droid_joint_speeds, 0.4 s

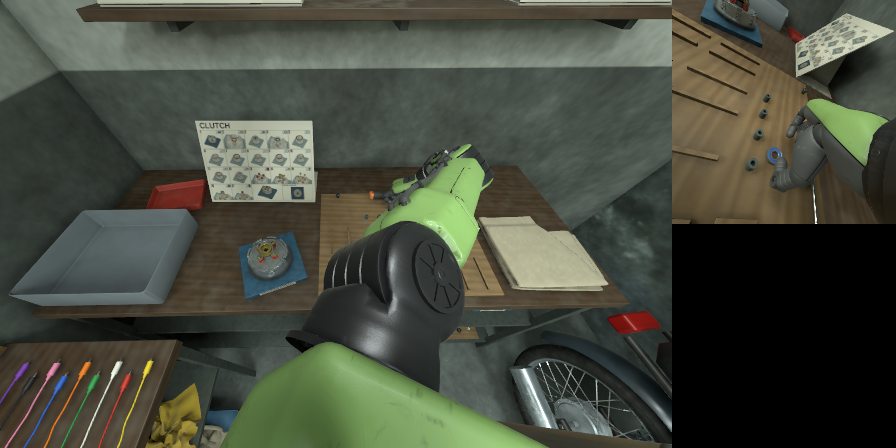R joints -55 72 32 66 64, 104 -697 38, 1 3 -100, 98 18 1, 23, tips 17 21 106, 16 74 108, 6 44 74, -10 40 66. Torso joints 773. Base. Head -66 52. Camera 80 -69 671, 25 -56 -79, -91 -41 0

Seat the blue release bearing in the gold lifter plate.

[0.01, -0.03, 0.04, -0.10, 0.01, 0.76, 0.000, 0.000, 0.000, 0.000, 0.000, 0.000, 0.000, 0.000, 0.000, 0.000, 0.000, 0.000, 0.000, 0.000, 0.000, 0.000, 0.00, 0.00]
